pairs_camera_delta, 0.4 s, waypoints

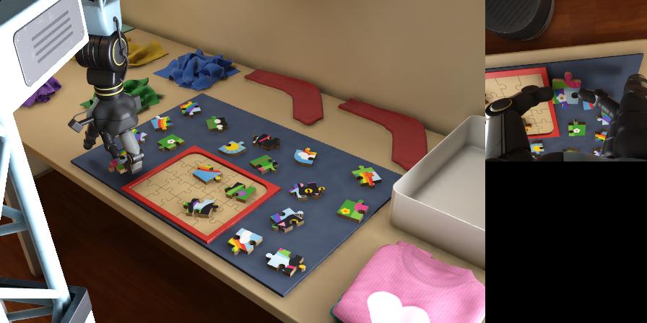R -274 1 1282, 3 82 58, -63 -43 64, 41, tips 0 -33 158, 30 115 165, 0 31 160, -30 115 165. Camera 1520, -4 -82 -56

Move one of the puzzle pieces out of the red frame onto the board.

position x=-5 y=+6 z=+8 rotation rx=-0.4 ry=-6.9 rz=-4.7 grip=-15 thumb thumb_x=+0 thumb_y=+1 thumb_z=-1 index index_x=+0 index_y=+5 index_z=-4 middle middle_x=+0 middle_y=-3 middle_z=-1 ring ring_x=+0 ring_y=+5 ring_z=-4
